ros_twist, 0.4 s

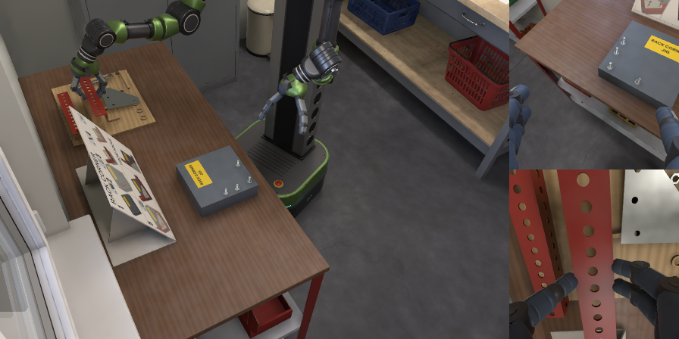R 747 -319 117, 4 1 -100, -92 40 -3, 34, tips 0 -25 145, 12 26 147, -12 26 147. L 512 337 214, 62 16 -77, 12 -99 -11, 126, tips 0 75 145, 12 -74 147, -12 -74 147. Base. Camera 1466 928 1229, -54 -39 -74, -62 78 4

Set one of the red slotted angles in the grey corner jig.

right_twist: {linear: {x: -0.040, y: 0.185, z: 0.010}, angular: {x: 0.08, y: -0.61, z: 0.00}}
right_gripper: {position: 0.020}
right_thumb: {thumb_x: 0.000, thumb_y: 0.000, thumb_z: 0.000}
right_index: {index_x: 0.000, index_y: 0.000, index_z: 0.000}
right_middle: {middle_x: 0.000, middle_y: 0.000, middle_z: 0.000}
left_twist: {linear: {x: 0.000, y: 0.000, z: 0.000}, angular: {x: 0.00, y: 0.00, z: 0.00}}
left_gripper: {position: 0.126}
left_thumb: {thumb_x: 0.000, thumb_y: 0.000, thumb_z: 0.000}
left_index: {index_x: 0.000, index_y: 0.000, index_z: 0.000}
left_middle: {middle_x: 0.000, middle_y: 0.000, middle_z: 0.000}
cmd_vel: {linear: {x: 0.000, y: 0.000}, angular: {z: 0.000}}
